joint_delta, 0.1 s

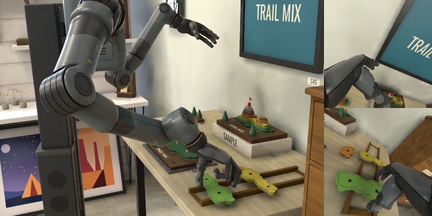R joints -22 61 -38 121 -12 -42 74, 370 -274 54, 2 2 -100, 100 -5 1, 79, tips 17 -1 123, 28 94 125, 6 94 125, -13 40 67. L joints 1 18 35 135 50 -90 60, 490 377 405, 43 -72 -54, -79 -60 17, 96, tips 17 13 122, 29 -106 123, 6 -107 125, -18 -107 121. Torso joints 834. Base. Camera 111 -1261 566, 10 96 -27, 99 -11 -3

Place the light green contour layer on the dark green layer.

R492507515492508512505500t500500500i500500500m500500500r500500500 L500500501499500500500500 B500500500
